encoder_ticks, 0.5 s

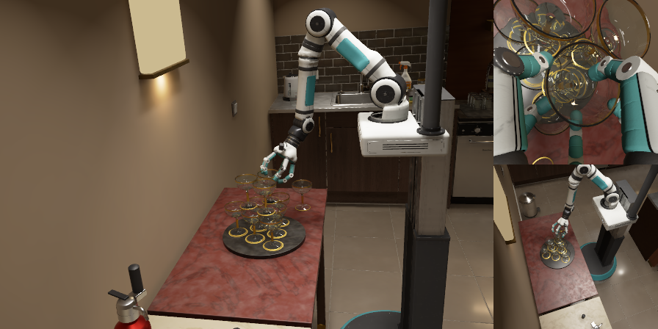R joints 16 38 135 -61 -37 116, 513 10 253, 51 40 -76, 41 -89 -19, 79, tips 0 -53 147, 35 -11 144, 30 43 147, -21 30 145, -35 -11 145. Torso joints 981. Camera 247 1717 954, 20 -92 -35, -98 -18 -8
2226,2481,3585,1359,1631,3372,79,0,-53,147,35,-11,144,30,43,147,-21,30,145,-35,-11,145,981

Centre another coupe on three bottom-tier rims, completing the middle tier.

2226,2488,3582,1366,1628,3365,53,0,-38,144,29,-9,142,20,24,143,-18,24,142,-29,-9,142,981
